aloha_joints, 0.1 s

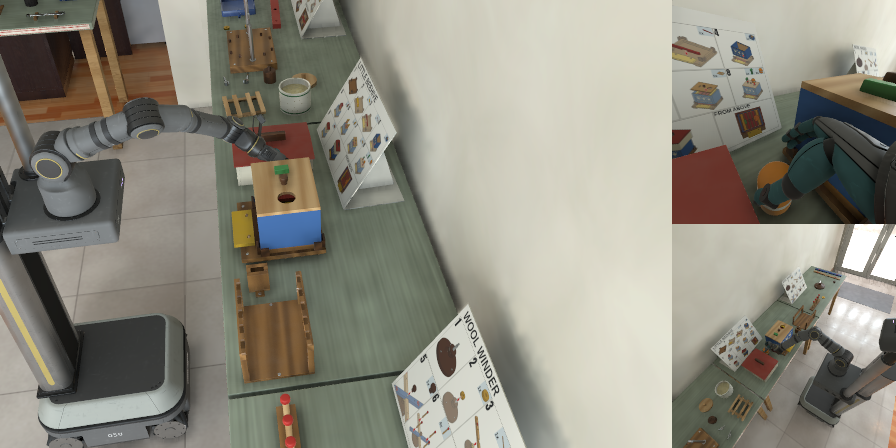R joints 9 62 39 82 66 -48 -17, 675 118 96, 54 32 -78, 52 -85 0, 69, tips 12 -1 104, 17 81 105, 4 80 105. Torso joints 584. Base. Camera 544 -1462 1350, 12 72 -69, 99 -17 0
[0.161, 1.084, 0.683, 1.426, 1.152, -0.834, -0.299, 0.85, 0.012, -0.001, 0.104, 0.017, 0.081, 0.105, 0.004, 0.080, 0.105, 0.584, 0.000, 0.000, 0.000]

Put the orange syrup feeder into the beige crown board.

[0.161, 1.090, 0.678, 1.428, 1.141, -0.830, -0.289, 0.86, 0.012, -0.002, 0.104, 0.017, 0.080, 0.105, 0.003, 0.080, 0.105, 0.584, 0.000, 0.000, 0.000]
